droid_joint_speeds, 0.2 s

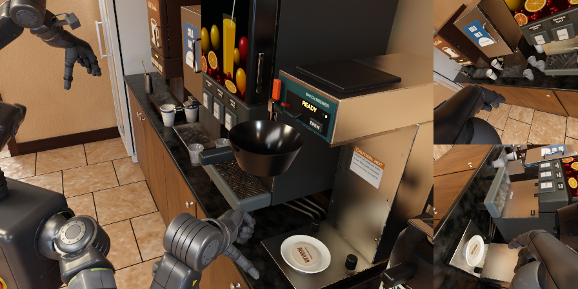R joints 112 135 -49 116 108 -92 -59, 99 -591 342, 35 -57 -74, 88 48 4, 72, tips 15 -13 123, 16 106 123, 6 43 74, -10 40 66, -22 39 59. L joints 159 3 -89 61 117 -107 63, 297 -45 584, 0 0 -100, -100 0 0, 96, tips 15 12 123, 21 -106 124, 4 -106 125, -13 -107 122, -28 -104 102. Torso joints 341. Camera -403 -717 887, 81 32 -49, 37 -93 0

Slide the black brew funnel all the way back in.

[-0.26, -0.19, 0.85, -0.18, 0.39, -0.35, -0.16, 0.25, 0.000, 0.000, 0.000, 0.000, 0.000, 0.000, 0.000, 0.000, 0.000, 0.000, 0.000, 0.000, 0.000, 0.000, 0.000, 0.00, 0.00, 0.00, 0.00, 0.00, 0.00, 0.00, 0.00, 0.000, 0.000, 0.000, 0.000, 0.000, 0.000, 0.000, 0.000, 0.000, 0.000, 0.000, 0.000, 0.000, 0.000, 0.000, 0.000]
